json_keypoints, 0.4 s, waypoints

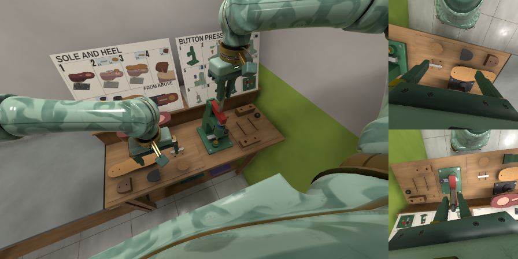R 417 -240 317, -2 0 -100, -12 99 0, 23. L 348 21 182, 0 -1 -100, 0 100 -1, 110. Base. Camera 128 -26 602, 55 -21 -81, -35 -94 0
{"right": {"points": [419.0, -240.0, 437.5, 419.6, -261.3, 317.5, 414.5, -219.0, 317.5]}, "left": {"points": [347.4, 21.2, 301.6, 347.8, 85.6, 181.2, 347.7, -44.4, 181.9]}, "base": [0.0, 0.0, 0.000]}

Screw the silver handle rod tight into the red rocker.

{"right": {"points": [417.5, -238.3, 437.0, 435.8, -250.6, 317.2, 399.0, -229.3, 316.9]}, "left": {"points": [347.3, 21.0, 301.5, 347.7, 85.5, 181.2, 347.6, -44.5, 181.9]}, "base": [-0.1, 0.0, 0.000]}
